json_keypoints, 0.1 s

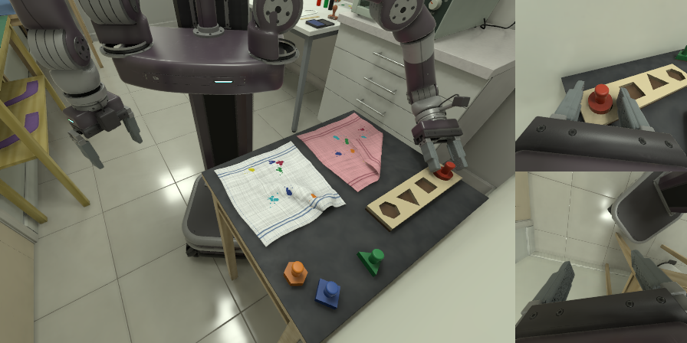R 299 -164 873, 1 0 -100, -87 50 -1, 94. L 249 647 824, 92 11 -37, 9 -99 -8, 55. Base. Camera 693 180 1256, -67 -2 -74, -6 100 2
{"right": {"points": [297.7, -163.9, 992.5, 348.4, -192.5, 873.1, 249.7, -135.6, 871.9]}, "left": {"points": [138.4, 633.7, 868.5, 252.4, 609.7, 821.2, 246.0, 683.9, 827.3]}, "base": [0.0, 0.0, 0.000]}

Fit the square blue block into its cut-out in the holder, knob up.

{"right": {"points": [297.7, -163.9, 992.5, 348.3, -192.4, 873.0, 249.5, -135.4, 872.0]}, "left": {"points": [138.7, 632.6, 874.3, 252.6, 608.6, 827.0, 246.2, 682.8, 833.1]}, "base": [0.0, -0.3, 0.000]}
